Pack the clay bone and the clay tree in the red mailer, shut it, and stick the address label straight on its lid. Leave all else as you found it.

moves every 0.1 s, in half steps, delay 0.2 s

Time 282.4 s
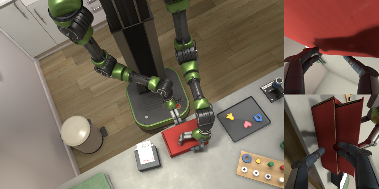C566 R481875356529555421519416449033t500474646i512525647m488524647e390822426 L492870323434570472574553458062t500540645i512460647m488461647e498817430

hold
R500496503t500492500i500511500m500513501 L498506504498502497500
R499494508t500490500i500515500m500517501 L498506504496502495500
R495492516i500516500m500518500 L496508505491502495500i500506500
R494488522i500512500m500515500 L495508506487502493500
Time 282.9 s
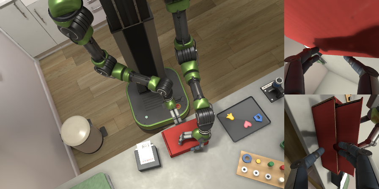C566 R481876357529555421519416449045t500468646i512531647m488530647e390822426 L492870323434570472574552457062t500540645i512460647m488461647e498817431

R494488522503500500500i500508500 L495510509481504492500i500506500
R496488518506500501500i500502500 L495510509477504490500
R499488511508502501500i500495500m500497500 L495510509475504491500
R502490506510502503500i500494500m500493500 L496510508475502491500
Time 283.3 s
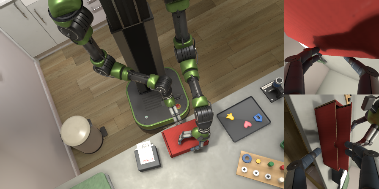C566 R480874360529556422519417448061t500464646i512542647m488544647e388822427 L492871323436569466575545451062t500540645i512461647m488461647e497818435

R505494496510504503500i500495500m500492500 L498508507478500491500
R507498487508502504500i500497500 L496506505484500492500
R507508477505502504500 L498498501
R509516473 L500488500496500498500t500500501
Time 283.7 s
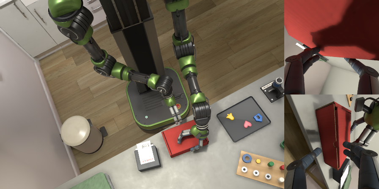C566 R481873360526560425520420443055t500464646i512536647m488536647e391822426 L491872324439568458576535446061t500540645i512462647m488461647e496820441

R506524478 L500476497501500502500i500503499
R503526485 L501464494504500502500i500499499
R502524493 L501462494506500501500i500496500
R502520499 L500470497t500500499
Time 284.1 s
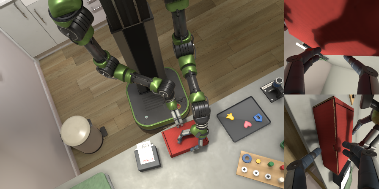C566 R482877355525561425520421442054t500464646i512535647m488536647e394821424 L491869323439568458576535446060t500540646i512465646m488461647e496820441

R498516501 L499482498503500500500
hold
R498506501i500499500m500499500 L500496500i500499500
hold
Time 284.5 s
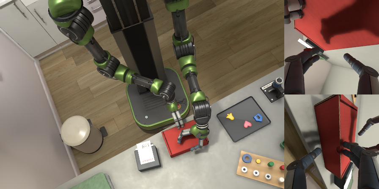C566 R483879355526561425520421442054t500464646i512536647m488536647e395821424 L492865323439568460576536446062t500540645i512462646m488461647e496820440

hold
Rm500498500
Ri500498500
hold
R498496501 L502496503503498500500
R498488504 L509492508508492504500
R495474504m500498499 L520486520517484509500
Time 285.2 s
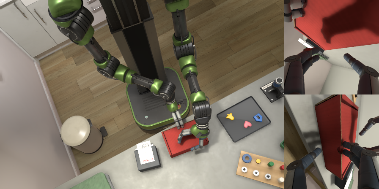C566 R483880355526561425520421442054t500464646i512536647m488536647e395821424 L492865323439568460576536447062t500540645i512461646m488461647e496819439

R494456505 L534478532529474515500
R480444500i500501500m500501500 L546474543539464521500
R460436493500502500500i500501500 L555470551545458523500
R434440483500504500500 L558472556549454525500
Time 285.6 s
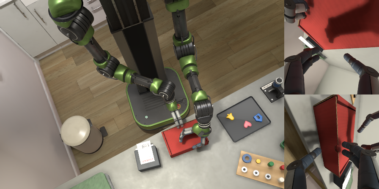C566 R482875355526561425520421442052t500464646i512534647m488534646e393821425 L496863326439569461579547460062t500540645i512461646m488461647e497819439

R408448469500508500500 L561472559554452527500
R391460460498508501500 L558474559552452525500
R381470453496508501500 L553476555551456524500
R377478451496508501500 L544480547543464520500
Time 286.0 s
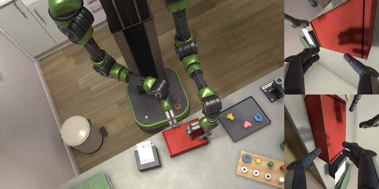C566 R470866352524562425519421441053t500464646i512535647m488535647e385822429 L506859335438570464576565497062t500540645i512461646m488461647e500819437

R377484451493510500500 L532484536532472516500
R378488453492508499500 L521490524520482510500
R380492459488508497500 L510494513511492504500
R394494468486506495500
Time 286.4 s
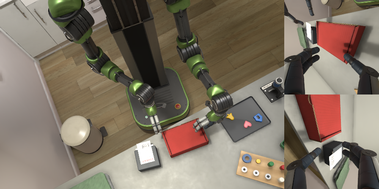C566 R450862343520560423516420442053t500464646i512535647m488535647e378821436 L513855343437571468565570528062t500540645i512461646m488461647e503818434

R419496479488504497500
R447496487490502497500
R474498495
R489498499
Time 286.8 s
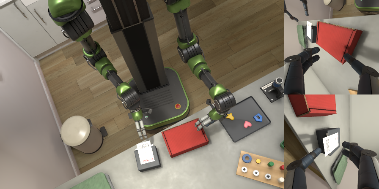C566 R433861337520554418513416447053t500464646i512535647m488535647e375819445 L514855344437571469564570532062t500540645i512461646m488461647e503817434

hold
hold
hold
R502504499t500505500i500495500m500495500 Lt500492500i500508500m500508500
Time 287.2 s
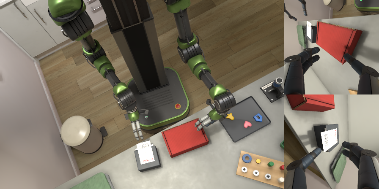C566 R431861337520553417512415448053t500464646i512535647m488535647e375819446 L514855344437571469564570532062t500540645i512461646m488461647e503817434

R501512494 Lt500488500i500512500m500512500
R503524488t500505500i500495500m500495500 L500500503t500488500i500512500m500512500
R504534482t500505500i500495500m500495500 Lt500488500i500512500m500512500
R505542481t500505500i500495500m500495500 Lt500488500i500512500m500512500
R504542479t500505500i500495500m500495500 Li500508500m500508500
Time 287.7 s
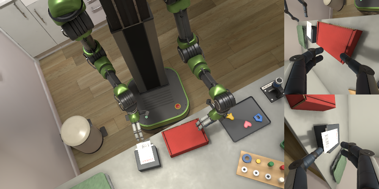C566 R431864335520553417512415449042t500470646i512530647m488530647e376820444 L514855344437571469564570532036t500527645i512474647m488474647e503817434

R505536481t500505500i500495500m500495500 Lt500497499i500503499m500503499
R504526482t500505500i500495500m500495500 Lt500498500i500503500m500503500
R504518482t500505500i500495500m500495500 Lt500498500i500502500m500502500
R504510479t500505500i500495500m500495500 Lt500494499i500505499m500505499
